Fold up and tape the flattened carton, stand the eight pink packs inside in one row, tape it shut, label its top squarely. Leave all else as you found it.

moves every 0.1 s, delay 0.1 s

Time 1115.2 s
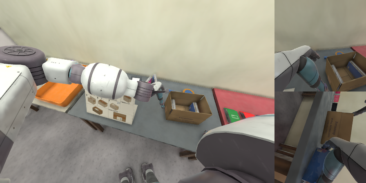C552 R634683275575547547447500585119t522473644i529639648m505638649e665564264 L541630338549587493486500401119t521514652i530370654m506370655e399552317 E486552

Rt499493494i501509493m500510493
Rt501497497m500506495
Rt502500500
hold
Rt500500501
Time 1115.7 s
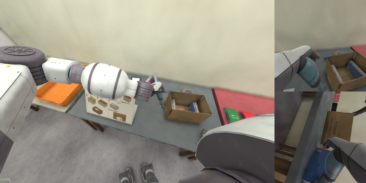C552 R634683275575547547447500585119t522463638i530652638m506652639e665564264 L541630338549587493486500401119t521514652i530370654m506370655e399552317 E486552

hold
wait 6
R498498499
R491490494
R483481488
R479475486
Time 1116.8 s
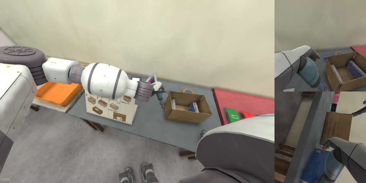C552 R632680274575547546447500585119t521463638i530652638m506652639e665563264 L541630338549587493486500401119t521514652i530370654m506370655e399552317 E486552

R479472487
R483462490
R488451492
R490445493
R491448494
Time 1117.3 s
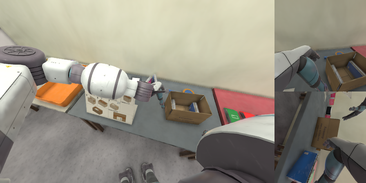C552 R623660268575547546448500585119t521463638i530652638m506652639e667555262 L541630338549587493486500401119t521514652i530370654m506370655e399552317 E486552

R495467497
R499487499
hold
hold
hold
